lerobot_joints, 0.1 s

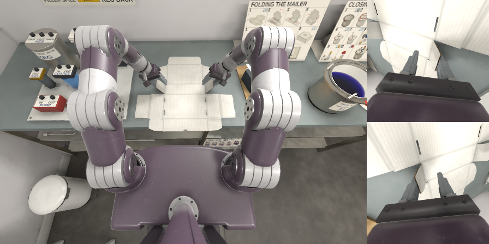R joints 5 42 23 77 38 43 -35, 530 -137 62, 6 42 -91, 0 91 42, 48. L joints 3 43 21 80 42 40 -36, 529 121 62, 7 -43 -90, 1 90 -43, 47. Torso joints 686. Base. Head 0 66. Camera 3 0 739, 40 0 -91, 0 -100 0
{"right_j1.pos": 5.2, "right_j2.pos": 42.4, "right_j3.pos": 23.1, "right_j4.pos": 77.3, "right_j5.pos": 38.3, "right_j6.pos": 42.6, "right_j7.pos": -34.5, "right_grip.pos": 51, "left_j1.pos": 3.4, "left_j2.pos": 42.8, "left_j3.pos": 21.3, "left_j4.pos": 80.3, "left_j5.pos": 41.6, "left_j6.pos": 40.4, "left_j7.pos": -36.4, "left_grip.pos": 50, "t1.pos": 686.4, "forward.pos": 0.0, "left.pos": 0.0, "turn_left.pos": 0.0, "pan.pos": -0.1, "tilt.pos": 66.0}

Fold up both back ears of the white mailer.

{"right_j1.pos": 2.3, "right_j2.pos": 41.7, "right_j3.pos": 23.2, "right_j4.pos": 77.8, "right_j5.pos": 39.6, "right_j6.pos": 41.7, "right_j7.pos": -32.5, "right_grip.pos": 40, "left_j1.pos": 0.4, "left_j2.pos": 42.0, "left_j3.pos": 21.3, "left_j4.pos": 80.8, "left_j5.pos": 42.4, "left_j6.pos": 39.2, "left_j7.pos": -34.3, "left_grip.pos": 40, "t1.pos": 686.3, "forward.pos": 0.1, "left.pos": -0.1, "turn_left.pos": 0.0, "pan.pos": -0.1, "tilt.pos": 66.0}
